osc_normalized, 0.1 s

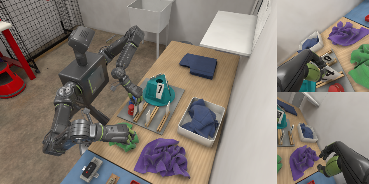R 506 -377 321, 20 16 -97, 74 62 26, 21, tips 15 29 124, 23 65 125, 6 65 125, -10 40 66, -22 40 59. L 404 -54 177, 1 -2 -100, -100 1 -1, 0, tips 15 -40 123, 23 -52 125, 6 -51 125, -9 -41 62, -21 -39 56. Base. Camera 749 -729 1020, -31 64 -70, 92 40 -4

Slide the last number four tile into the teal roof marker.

[0.000, 0.000, 0.000, 0.000, 0.000, 0.000, 0.57, 0.000, 0.000, 0.000, 0.000, 0.000, 0.000, 0.000, 0.000, 0.000, 0.000, 0.000, 0.000, 0.000, 0.000, 0.000, 0.000, 0.029, 0.134, -0.025, 0.006, 0.176, 1.00, 0.000, 0.000, 0.000, 0.000, 0.000, 0.000, 0.000, 0.000, 0.000, -0.006, 0.000, -0.009, 0.000, 0.000, 0.000, 0.000, 0.000, 0.000]
